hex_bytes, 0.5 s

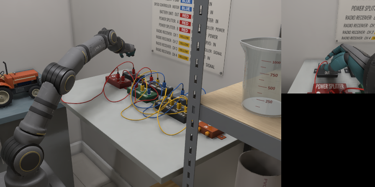R -68 388 1370, -18 70 69, 96 -3 28, 10, tips 13 24 105, 13 55 106, 5 37 61. Base. Camera 511, 0 39 92, 100 0 0

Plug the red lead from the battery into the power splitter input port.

8E21718517F67F684DDFC8008008008008008008027FE810800800800
